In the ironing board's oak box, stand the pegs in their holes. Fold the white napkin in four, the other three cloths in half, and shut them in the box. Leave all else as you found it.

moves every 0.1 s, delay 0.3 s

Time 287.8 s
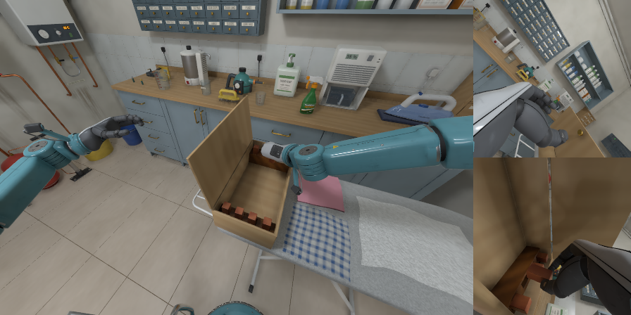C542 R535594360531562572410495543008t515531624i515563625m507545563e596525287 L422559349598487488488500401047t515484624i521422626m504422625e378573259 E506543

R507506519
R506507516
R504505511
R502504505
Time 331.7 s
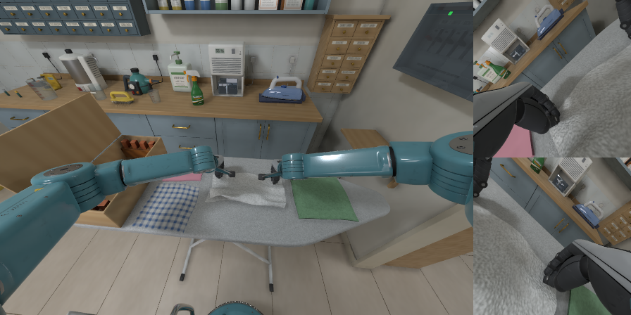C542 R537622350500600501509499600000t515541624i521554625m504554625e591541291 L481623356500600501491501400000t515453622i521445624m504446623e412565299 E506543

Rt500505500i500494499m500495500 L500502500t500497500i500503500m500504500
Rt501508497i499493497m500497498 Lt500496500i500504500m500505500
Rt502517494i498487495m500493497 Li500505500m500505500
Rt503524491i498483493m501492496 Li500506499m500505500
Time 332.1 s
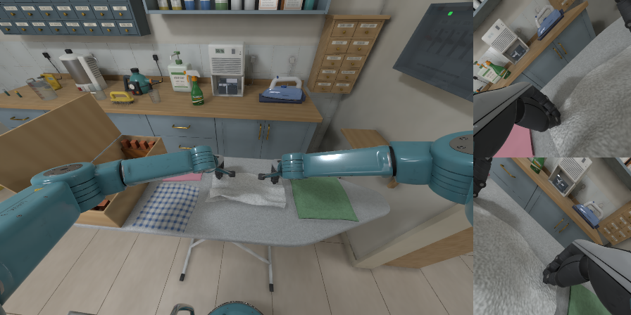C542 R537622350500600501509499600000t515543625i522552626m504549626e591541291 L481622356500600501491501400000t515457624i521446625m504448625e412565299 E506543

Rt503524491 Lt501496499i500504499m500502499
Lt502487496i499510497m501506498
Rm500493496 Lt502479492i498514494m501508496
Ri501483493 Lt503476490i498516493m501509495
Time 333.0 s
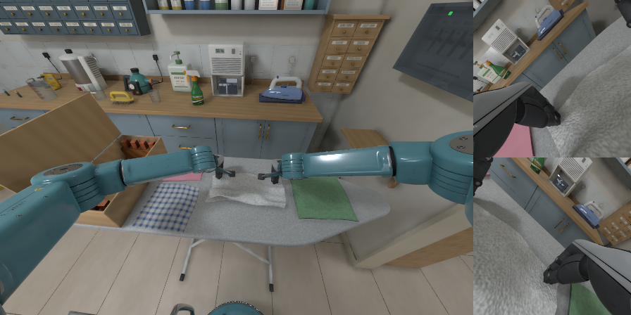C542 R537622350500600501509499600000t514544625i520551626m504547625e591541291 L481622356500600501491501400000t514456625i518449626m504452625e413565299 E506543

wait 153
R501500500t503522491i499484493m501494497 L499500499t504478492
R501498499t502516494i499488495m501497498 L499498498t504484494i502512495m501504497
R501495499t501502498i501499499m500505500 L499495498t503498498i502503498m500496499
R500494498t501500499i501498499m500503500 L500494499t502500499i503501500m501498500
R500495498t501495499i501504500m500507500 L500496499t502506499i501496499m500493500
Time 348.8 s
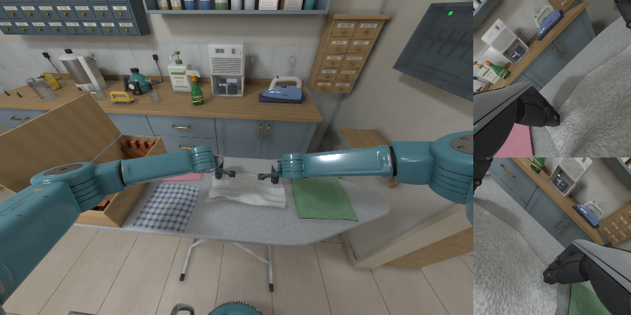C542 R537622350500600501509499600000t514544625i520551626m504547625e591541291 L481622355500600501491501400000t513456625i518449626m503453625e412565299 E506543

R500498499499500500500t500490500i500512501m500510501 L500498499499500500500t501511500i501491500m500490501
R500499499498500500500t500485500i500514501m500515501 L499499498497500500500t501515500i500486500m500485501
R499499498497500500500t500482500i500517500m500514500 L500499497497500500500t500517500i500483500m501486500
R499498497496500501500t500481500i500516499m500515500 L500498496497500500500t500518500i500482500m501485500
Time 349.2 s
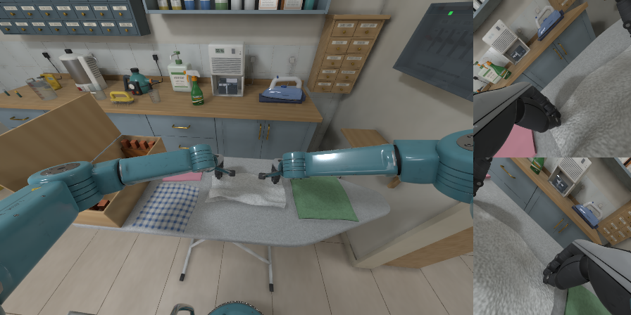C542 R537620349500600501509499600000t515541624i521554626m504552625e592540291 L481620354500600501491501400000t514459624i521447625m504448625e412565299 E506543

R500498497496500501500t500483500i500516499m500516500 L500498496496500501500t500517500i500484500m500483500
R500499497496500500500m500514500e500494500 L499498496496500501500m500486500
R500499496496500500500e498494501 L500498496496500500500
R499498496496500500500 L500499495496500500500
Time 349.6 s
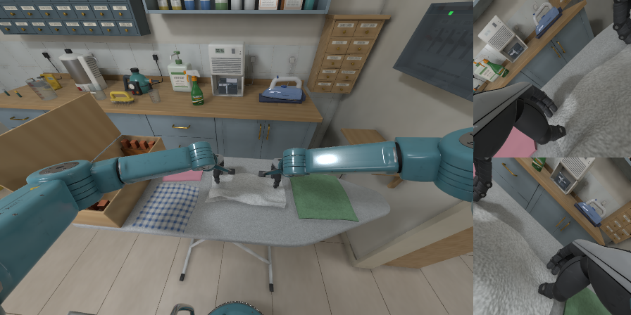C542 R537620348499600496509504600037t515520625i521574626m504571626e592539291 L481620353500600496491496401037t515479625i521426626m504429625e412564299 E506543

R500498497496500500500 L500499496496500500500
R500499497496500501500 L500499496496500501500
R500499497496500501500 L499499496496500501500
R500498497496500500500 L500499496496500500500
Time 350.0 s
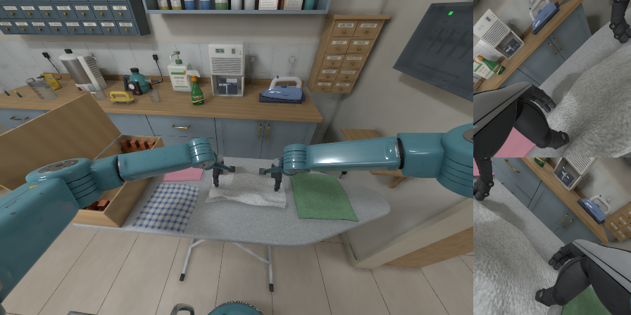C542 R537619346499600491509509599055t515512625i521582626m504582626e591537291 L481619351499600490491490401055t515488625i521419626m504418625e412563299 E506543

R500498497497500500500 L500499496497500500500
R500499498498500500500 L500499497498500500500
R500500498498500500500 L500499498498500500500
R500501499 L499501499e500496502
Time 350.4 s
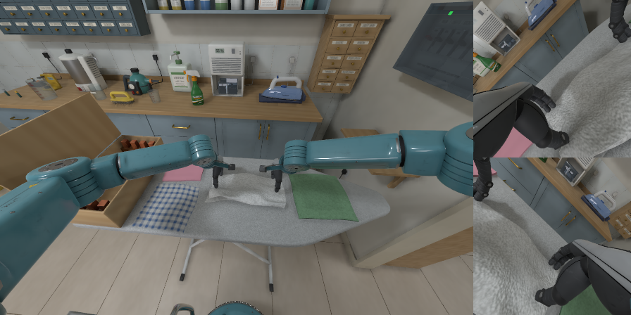C542 R537618344499599485509515598055t515512625i521582626m504582626e591536291 L480619349499599485491485402055t515488625i521419626m504418625e412563300 E506543

R500503500 L500503500
R500506500 L500505500
R500508500 L500507500
R500507500 L500507500
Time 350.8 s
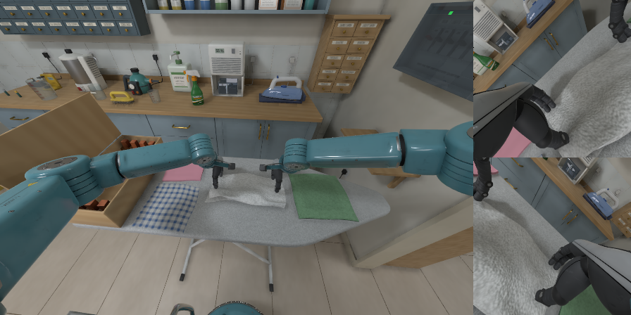C542 R537618344499598483509517598055t515512625i521582626m504582626e591536291 L480619348499598483491483402055t515488625i521419626m504418625e412562300 E506543

R500505500 L500505500
hold
Li501499500
Li501498500
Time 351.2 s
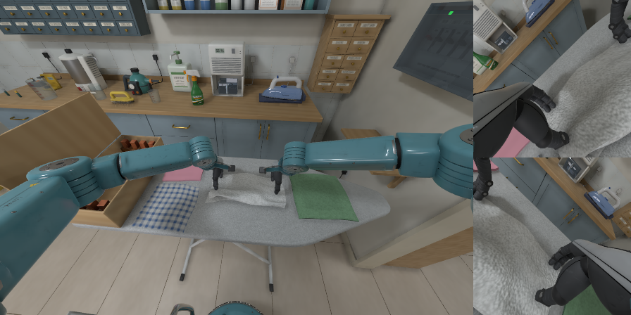C542 R537621344499599483509517598054t515512625i521582625m504582625e591537291 L480621348499599483491483402055t515488625i521419626m504418625e413562300 E506543

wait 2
R500502502 L500502501
R500502504 L500502503
R501502507500500500500 L501503507500500500500i501497500
R501502509501500500500 L501503510501500500500
R501502511502500500500i500503500 L500503512502500500500
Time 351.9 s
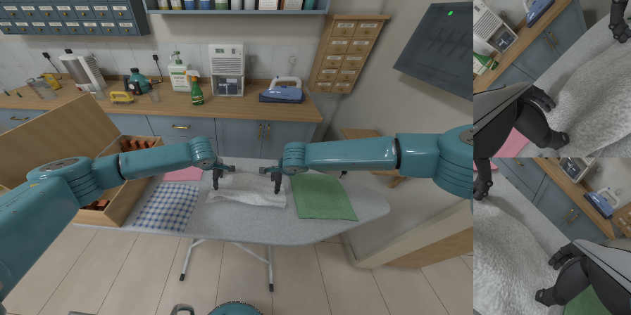C542 R537621344499599483509517598054t515512625i521580625m504581625e591538292 L480621349499599483491483402055t515489624i521420625m504418625e413562300 E506543

R500503512503500500500 L500503512503500500500i500495500
R500503511504500500500i500503500 L500503511504500500500i500495500m500498501
R501503509505500500500i500504500m500502500e498501501 L500504510505500500500i499495500
R501503508506500499500e498500501 L500504508505500500500i499495500
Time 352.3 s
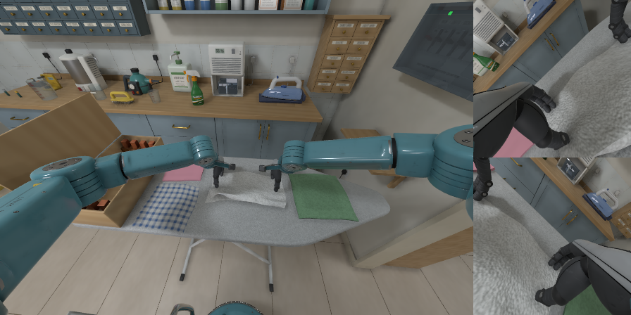C542 R537621348499599486509515599054t515512625i521580625m504581625e589539292 L480621353499599486491486401054t515489624i522420625m504419625e414563301 E506543

R500503507506500499500 L500504506506500500500
R500503506506500499500 L500504506506499499500i500497500m500497500
R500503505506500500500 L500504506506499499500i500499500
R501503504505500500500 L500503504504500500500m499496501
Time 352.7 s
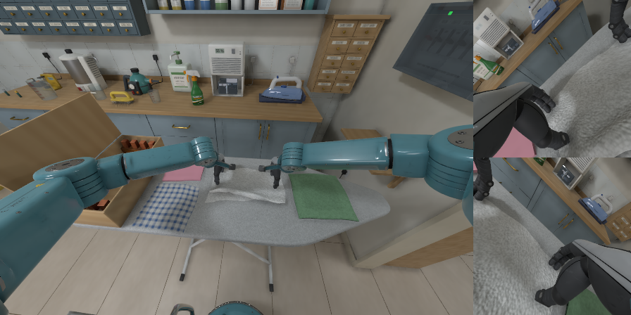C542 R537622352500600493509507599055t515512625i521582625m504582625e589539292 L481621356499600493490493401056t515489624i521417625m504419625e414564300 E506543

R501502503 L500503503503500500500i500501500
R501502502501500500500i500499500
Rt500505500i500497500m500499500 Li500502500
Rt501512499i500493500m500496500 L499503501t501495500i500503500m501501500
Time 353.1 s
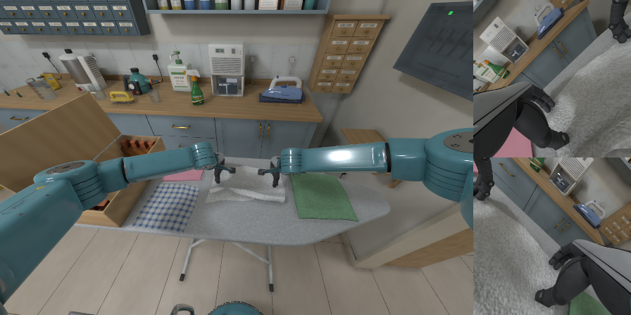C542 R537622354500600501509499600058t515510625i521584625m504582625e589540292 L481622358500600501491501400057t515489625i521415625m504418625e414565299 E506543

Rt501519498i500489499m500494499 Lt501489499i500506500m501504499
Rt501519498i500490499m500494499 Lt501484499i500508500m501506499
Rt501511498m500494499 Lt501487499
Rt500487501i500509501m500505501 Lm500504500
